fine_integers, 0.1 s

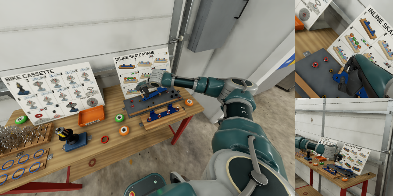R 576 -193 74, 0 0 -100, 97 22 0, 11, tips 17 28 106, 18 63 107, 6 43 74, -10 40 66, -22 39 59. Base. Head -23 48. Camera 126 -35 566, 62 -26 -74, -39 -92 0
57565,-19337,7413,19574,24545,67,1066,1688,2756,10610,1774,6316,10741,620,4329,7361,-1020,4032,6561,-2162,3921,5923,0,0,0,-3956,8349

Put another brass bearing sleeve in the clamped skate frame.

57896,-18123,7346,19577,24543,87,971,1788,2956,10610,1756,6364,10779,616,4417,7428,-1025,4068,6614,-2142,3843,5971,9,4,0,-3935,8347
